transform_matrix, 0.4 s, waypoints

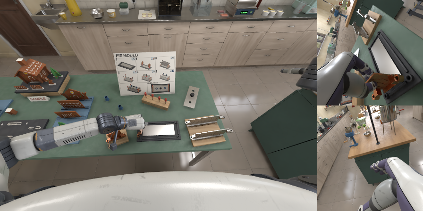R 430 -533 438, 76 -26 -60, -34 -94 -3, 96, tips 15 -12 123, 21 106 124, 4 106 125, -13 107 122, -28 104 102. L 429 83 90, 42 -9 -90, 2 100 -9, 0, tips 15 -38 124, 23 -52 125, 7 -53 125, -10 -43 56, -22 -42 51. Base. Head -3 55. Camera 123 -4 726, 57 -3 -82, -5 -100 0
right matrix: 0.552 -0.341 0.761 0.430 -0.228 -0.940 -0.256 -0.533 0.802 -0.032 -0.597 0.438; gripper: 0.096; thumb: 0.015 -0.012 0.123; index: 0.021 0.106 0.124; middle: 0.004 0.106 0.125; ring: -0.013 0.107 0.122; little: -0.028 0.104 0.102
left matrix: -0.909 0.020 0.415 0.429 -0.021 0.995 -0.093 0.083 -0.415 -0.093 -0.905 0.090; gripper: 0.000; thumb: 0.015 -0.038 0.124; index: 0.023 -0.052 0.125; middle: 0.007 -0.053 0.125; ring: -0.010 -0.043 0.056; little: -0.022 -0.042 0.051
base: 0.000 0.000 0.000
head: -0.051 0.961

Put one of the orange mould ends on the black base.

right matrix: 0.552 -0.341 0.761 0.429 -0.227 -0.940 -0.256 -0.533 0.803 -0.032 -0.596 0.439
left matrix: -0.908 -0.038 0.417 0.426 -0.072 0.995 -0.067 0.083 -0.413 -0.090 -0.906 0.082; thumb: 0.019 -0.058 0.116; index: 0.020 -0.040 0.121; middle: 0.005 -0.044 0.121; little: -0.021 -0.042 0.051
head: -0.064 0.957
